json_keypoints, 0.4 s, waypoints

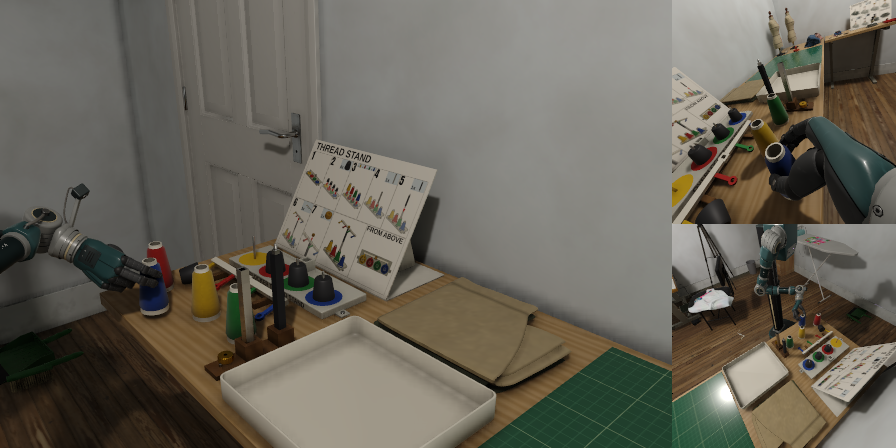R 339 -278 877, 71 -36 -61, -45 -89 0, 37, tips 15 20 124, 23 71 126, 6 73 125, -10 41 56, -22 42 51. Base. Camera -473 -1095 1384, 84 41 -35, 43 -90 -2
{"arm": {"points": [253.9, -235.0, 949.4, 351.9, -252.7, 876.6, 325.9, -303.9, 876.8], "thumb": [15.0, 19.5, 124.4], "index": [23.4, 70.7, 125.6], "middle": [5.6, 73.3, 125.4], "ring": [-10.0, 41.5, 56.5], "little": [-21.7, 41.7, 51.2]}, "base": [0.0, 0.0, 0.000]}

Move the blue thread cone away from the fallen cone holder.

{"arm": {"points": [235.8, -280.6, 950.1, 328.8, -306.0, 875.5, 309.0, -343.7, 875.8], "thumb": [16.3, 40.2, 119.5], "index": [22.4, 60.2, 123.1], "middle": [5.5, 63.9, 122.5], "ring": [-10.4, 42.8, 55.8], "little": [-21.2, 41.2, 51.3]}}
